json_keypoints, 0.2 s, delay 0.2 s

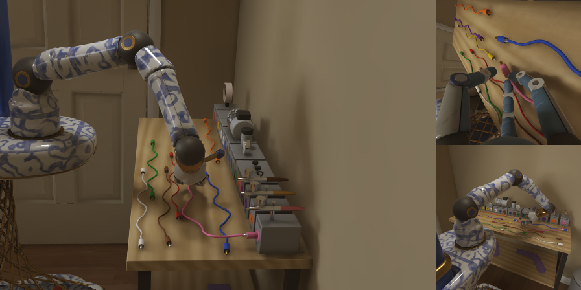R 516 -135 38, 8 76 -64, -9 -63 -77, 19, tips 0 -32 146, 9 5 148, -9 5 149. Base. Camera 405 -1501 660, 13 93 -35, 99 -11 6
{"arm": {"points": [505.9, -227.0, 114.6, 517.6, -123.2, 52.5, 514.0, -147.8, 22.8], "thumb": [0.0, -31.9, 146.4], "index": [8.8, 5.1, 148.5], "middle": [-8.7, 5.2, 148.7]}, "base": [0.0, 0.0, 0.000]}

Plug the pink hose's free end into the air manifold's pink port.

{"arm": {"points": [506.2, -227.1, 123.6, 516.9, -128.1, 55.5, 514.7, -142.8, 37.8], "thumb": [0.0, -32.7, 147.3], "index": [-2.7, 4.0, 145.7], "middle": [0.6, 2.3, 144.4]}, "base": [0.1, 0.0, 0.000]}
